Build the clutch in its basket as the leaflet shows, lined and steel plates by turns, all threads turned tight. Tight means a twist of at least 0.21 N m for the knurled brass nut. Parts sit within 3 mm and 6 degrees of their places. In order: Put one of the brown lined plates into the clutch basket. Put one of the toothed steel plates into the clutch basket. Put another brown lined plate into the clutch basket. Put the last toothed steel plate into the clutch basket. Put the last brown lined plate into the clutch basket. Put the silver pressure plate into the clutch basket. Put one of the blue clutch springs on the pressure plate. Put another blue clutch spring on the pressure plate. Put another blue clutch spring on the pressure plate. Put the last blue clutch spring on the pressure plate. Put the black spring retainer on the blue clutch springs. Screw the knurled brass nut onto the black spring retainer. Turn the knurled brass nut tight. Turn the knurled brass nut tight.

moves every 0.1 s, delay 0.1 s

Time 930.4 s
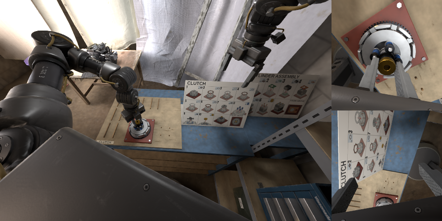C552 R571569351500600500535500406110e578489284 L459639340500600500580500561029e406543353 E524552

L500500501500560500500
L500500501501561500500e501500500
L500500501501561500500
L501500501501561500500
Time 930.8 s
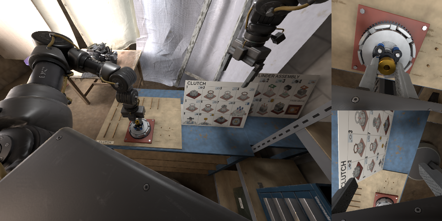C552 R570569351500600500535500406110e578489284 L459639340500600500599500485029e406544353 E524552

L501500501500561500500e501501500
L501500501500560500500
L501500501501561500500e502498501
L501500501501561500500
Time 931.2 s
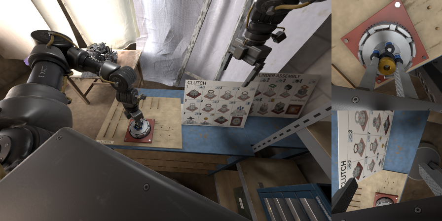C552 R571568351500600500535500406110e578489284 L459638340500600500558500418029e406543353 E524552

L501500501500560500500
L501500501500561500500
L501500501500561500500e500500500
L501500500500561499500
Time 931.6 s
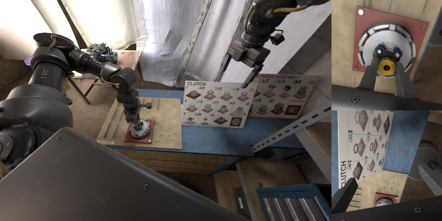C552 R571570351500600500535500406110e578489284 L459640340500600500481500402029e406545353 E524552

L501500500500560499500
L501500500500561500500e500498501
L501500500500560500500
L501500500500561500500
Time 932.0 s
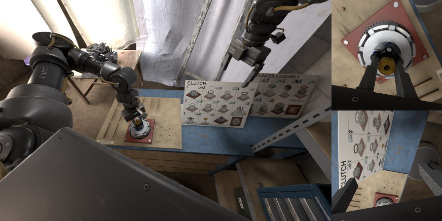C552 R571570351500600500535500406110e578490284 L459640340500600500416500445029e406545353 E524552

L501500500500549500500
L501500500500527499500
L501500500500509499500
hold
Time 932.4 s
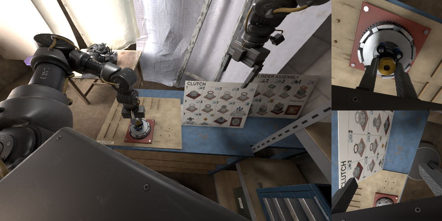C552 R571570351500600500535500406110e578490284 L459640340500600500400500496029e406545353 E524552

hold
L501500500500477500510e501498500
L501500500500454500500
L501500500500440500500
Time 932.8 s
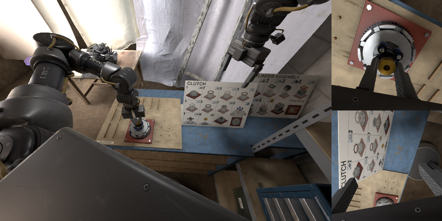C552 R570569351500600500535500406110e578489284 L459639340500600500402500479034e406544353 E524552

L500500500500439500500e498499500
L499500499500438500500
L499500500500438500500e500496500
L500500500500438500500
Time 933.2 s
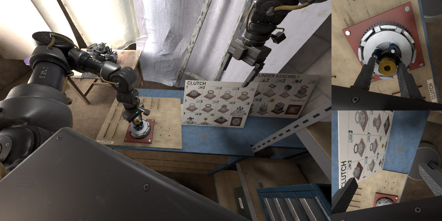C552 R570569351500600500535500406110e578489284 L459639340500600500448500415039e406544353 E524552

L501500500500438500500
L500500499500438500500
L500500500500438500500e500498500
L500499500500438500500
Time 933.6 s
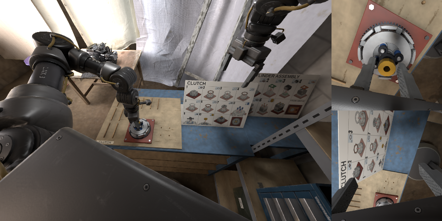C552 R570569351500600500535500406110e578489284 L459639340500600500527500404039e406544353 E524552

L500499500500437500500
L500500499500438500500
L500500500500438500500e500499500
L500500500500438500500
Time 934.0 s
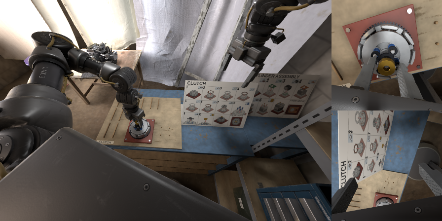C552 R570569351500600500535500406110e578489284 L459639340501600500589499455039e406544353 E524552

L500500500500438500500
L500500499500438500500
L500500500500438500500e502499500
L500500500500438500500
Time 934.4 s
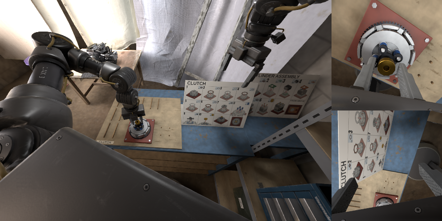C552 R570569351500600500535500406110e578489284 L459639340501600500594499534039e406544353 E524552

L500500500499438500500
L500499500499438500500e502499500
L500500500499437500500
L500500500500437500500
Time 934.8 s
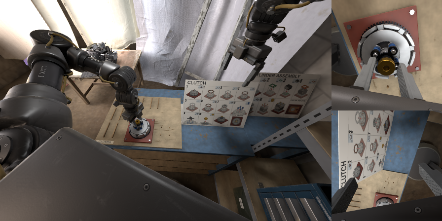C552 R571568351500600500535500406110e578489283 L459639340500600500539500592039e406543353 E524552

L500500499500438500500e503497501
L500499499500438500500
L501499500500438500500
L500501500499438500500
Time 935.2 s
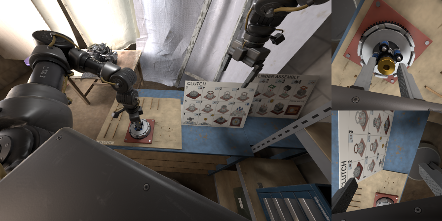C552 R571570351500600500535500406110e578490284 L459640340500600500459500591039e407543353 E524552

L500500500499442500500
L500500500500461500500
L500500500500482500500
hold
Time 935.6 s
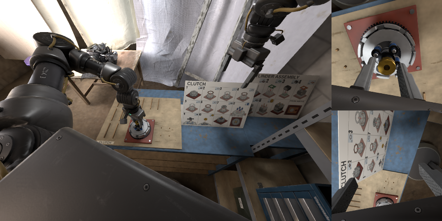C552 R571570351500600500535500406110e578490284 L459640340500600500412500548039e406544353 E524552

L500499500500500500461
hold
hold
hold
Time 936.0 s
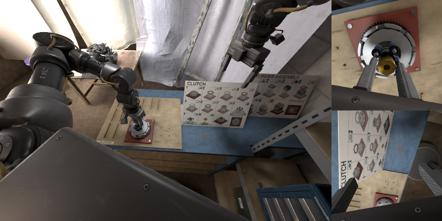C552 R571570351500600500535500406110e578490284 L459640340500600500412500547029e406544353 E524552

hold
hold
L500500500500504500500e502497500
L500500500500523500500e502498500
L500500500500544500500
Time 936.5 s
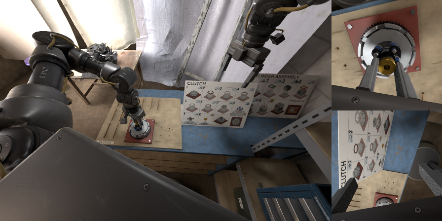C552 R570569351500600500535500406110e578489284 L459639340500600500414500550029e406543353 E524552

L500500500500558500500
L500500500500562500500e501500500
L500500500500562500500
L500500500501562500500e500499500
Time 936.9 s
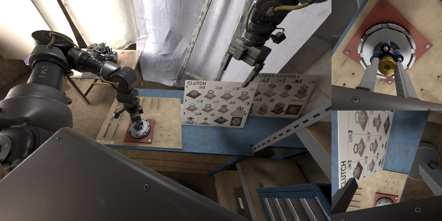C552 R570569351500600500535500406110e578489284 L459639340500600500470500595029e406543353 E524552

L500500500501562500500
L500500501500562500500e500500500
L500500501500562500500
L500500501501562500500e499500500
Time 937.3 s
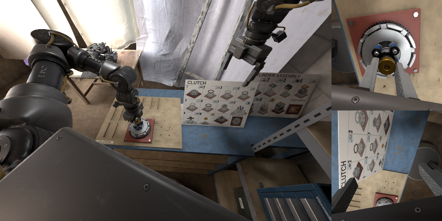C552 R570568351500600500535500406110e578489284 L459638340500600500549500587029e407542353 E524552

Re501496500 L500500501501563500500
L500500501500563500500
L500500501500562500500
L500500501501562500500e499501500
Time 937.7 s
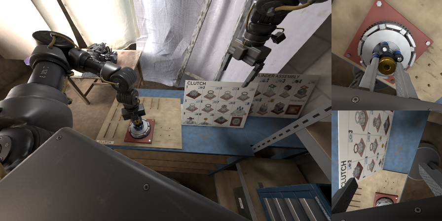C552 R570569351500600500535500406110e578489284 L459640340500600500597500523029e407544354 E524552

L500500501501562500500
L501500501500562500500e500497501
L501500501500562500500
L501500501500562499500
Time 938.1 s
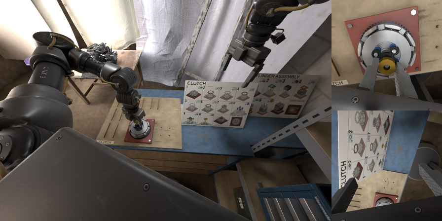C552 R571570351500600500535500406110e578489284 L459640340500600500583500445029e407544354 E524552

L501500501500563499500
L501500501500562499500e500499499
L501500501500563499500
L501500501500562500500
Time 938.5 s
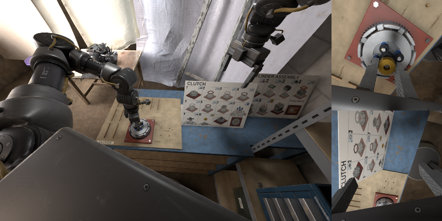C552 R571570351500600500535500406110e578489284 L459640340500600500516500401029e406544354 E524552

L502500501500562500500
L502500500500562499500e501499500
L502500500500562499500
L501500500500563499500
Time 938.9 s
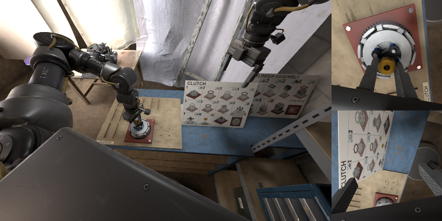C552 R571570351500600500535500406110e578489284 L459640340500600500439500421029e407545353 E524552

L501500500500563500500
L501500500500559500500
L501500500500539500500
L501500500500517500500
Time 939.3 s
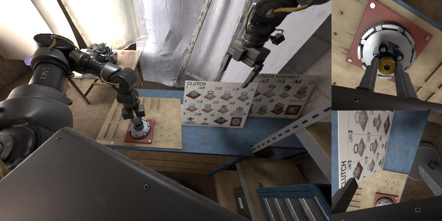C552 R570570351500600500535500406110e578489284 L459640340500600500401500488029e406545353 E524552

hold
hold
L501500500500477500510e501498500
L501500500500454500500
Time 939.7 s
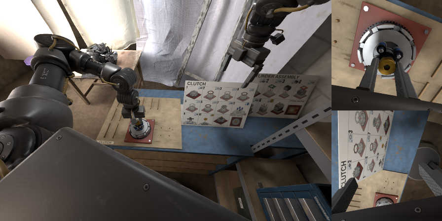C552 R571570351500600500535500406110e578489284 L459640340500600500400500494029e406545353 E524552

L500500499500440500500e501498500
L500499499500438500500
L500500499500438500500
L500501500500438500500e499500500
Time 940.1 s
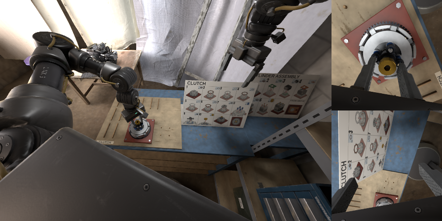C552 R570569351500600500535500406110e578489283 L459640340500600500432500426039e406544353 E524552

L500500500500438500500
L500500500500438500500
L500499500500438500500e500497500
L500500500500438500500
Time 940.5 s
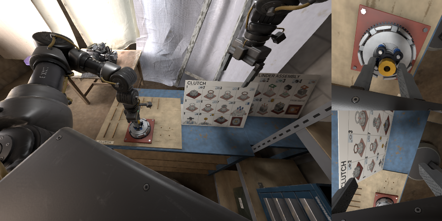C552 R570569351500600500535500406110e578489283 L459639340500600500508500400039e406544353 E524552

L500500500500438500500
L500500499500438500500
L500500500500438500500e501499500
L500500500500438500500
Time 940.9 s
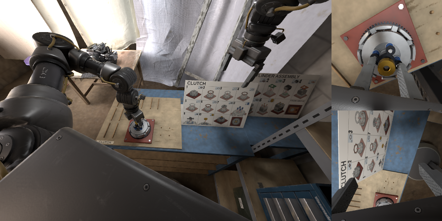C552 R570569351500600500535500406110e578489283 L459640340500600500579500438039e406544353 E524552

L500500500500438500500
L500499500500437500500e501498500
L500499500500438500500
L500499500500438500500
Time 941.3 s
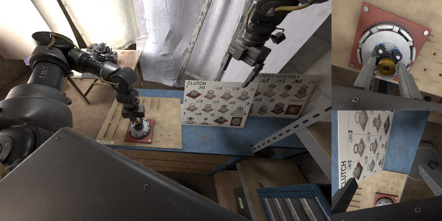C552 R571569351500600500535500406110e578489283 L459640340500600500599500516039e406544353 E524552

L500500499500438500500
L500500499500438500500e503498501
L500500500499438500500
L500500500499438500500
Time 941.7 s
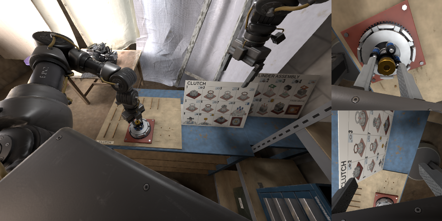C552 R570570351500600500535500406110e578489283 L459640340500600500556499583039e406544353 E524552

L500501500499438500500
L500500500500438500500e502499500
L500500500500438500500
L500499500500438500500
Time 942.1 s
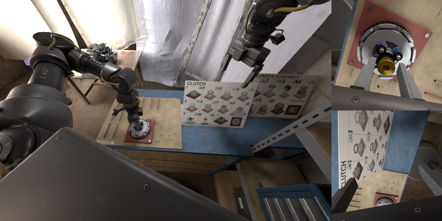C552 R570570351500600500535500406110e578489284 L459640340500600500477500597039e406544353 E524552

L500499499500438500500e501499500
L500500499500442500500
L500500500500461500500
L501500500500482500500
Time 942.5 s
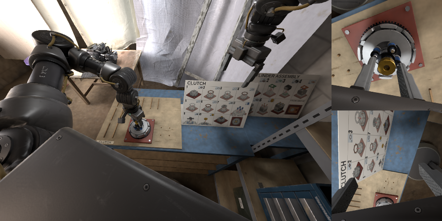C552 R570569351500600500535500406110e578489284 L459640340500600500415500553039e407543353 E524552

hold
L500500500500500500461
hold
hold
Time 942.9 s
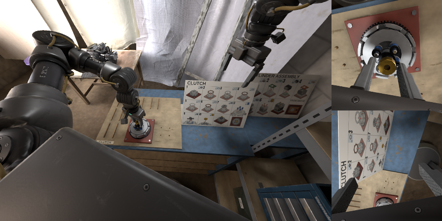C552 R570569351500600500535500406110e578489283 L459640340500600500411500546039e407543353 E524552

hold
hold
hold
hold
hold
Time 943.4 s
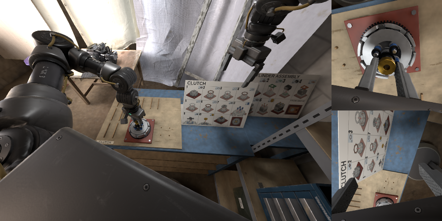C552 R570569351500600500535500406110e578489283 L459640340500600500411500546029e406543353 E524552

L500500499500504500500
L500500499500523500500
L500500499500544500500e501500500
L500500499500558500500
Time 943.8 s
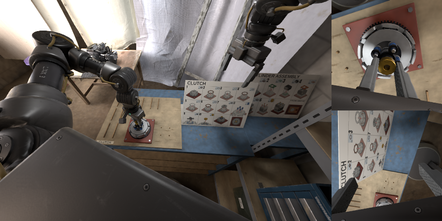C552 R570569351500600500535500406110e578489283 L459640340500600500416500554028e406543353 E524552

L500500500500562500500
L500500500500562500500e501499500
L500500500500562500500
L499500500500562500500
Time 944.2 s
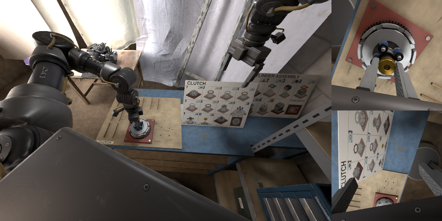C552 R570569351500600500535500406110e578489284 L459640340500600500489500599028e406544353 E524552

L499500501500562500500
L499500501500563500500e500498500
L499500501501562500500
L500500501501562500500
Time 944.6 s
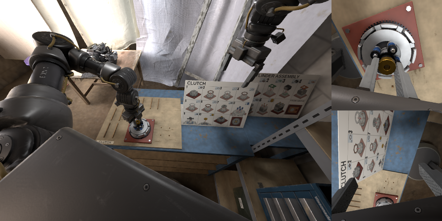C552 R570569351500600500535500406110e578489284 L459640340500600500566500575028e406544354 E524552

L500500501501562500500
L500500502501563500500e500500500
L500500502501562500500
L500500502501562500500
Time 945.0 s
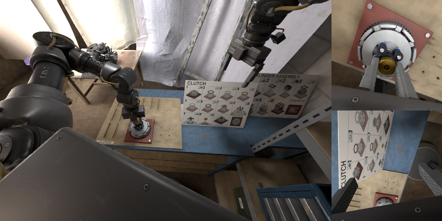C552 R570569351500600500535500406110e578489284 L459640340500600499600500503028e407544354 E524552

L501500502501562500500e500498501
L501500502500562499500
L501500501500562499500
L501500501500562499500
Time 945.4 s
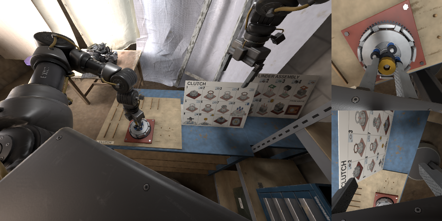C552 R571570351500600500535500406110e578489284 L459641340500600500570500429028e407544354 E524552

L501500501500562499500e500500499
L502500501500562499500
L502500501500562499500
L502500501500563499500e500499500
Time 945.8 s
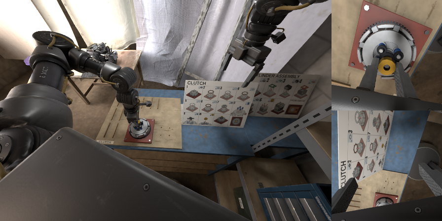C552 R571569351500600500535500406110e578489284 L459640340500600500496500400028e407544354 E524552

L502500500500562499500
L502500500500562499500
L502500500500562500500
L501500500500562500500
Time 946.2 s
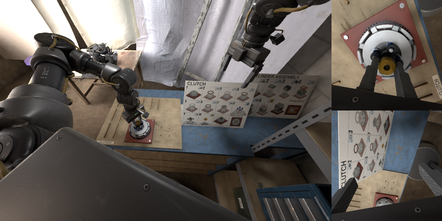C552 R571570351500600500535500406110e578489284 L459641340500600500431500428028e407545353 E524552

L501500500500558500500e500500500
L501500499500539500500
L501500499500518500500
hold
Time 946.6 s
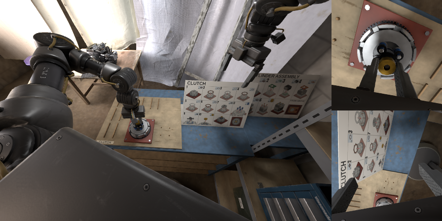C552 R570569351500600500535500406110e578489284 L459640340500600500400500494028e406544353 E524552

hold
hold
L501500499500477500510
L501500499500454500500e501500500
L501500499500439499500
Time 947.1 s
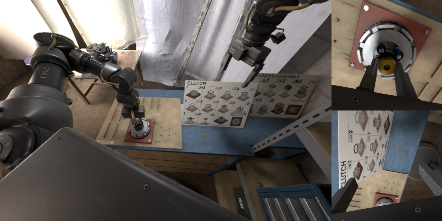C552 R571569351500600500535500406110e578489283 L459640340500600500401500488028e407545353 E524552

L500500500500437500500e499499500
L500499500500437500500
L500500500500437500500e501496501
L500500500500438500500
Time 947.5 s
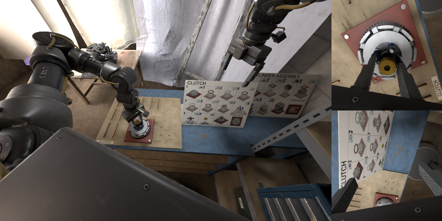C552 R571569351500600500535500406110e578488283 L459639340500600500432500426038e406544353 E524552

L500499500500438500500
L500500500500438500500
L500500500500438500500e501500500
L500500500500438500500
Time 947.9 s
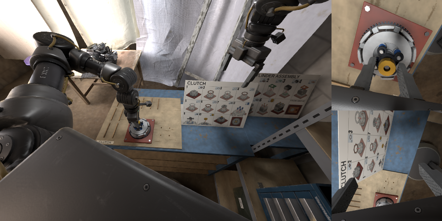C552 R570569351500600500535500406110e578489283 L459640340500600500518500402038e406544353 E524552

L500500500500438500500
L500500499500438500500e500499500
L500500500500438500500
L500499500500438500500
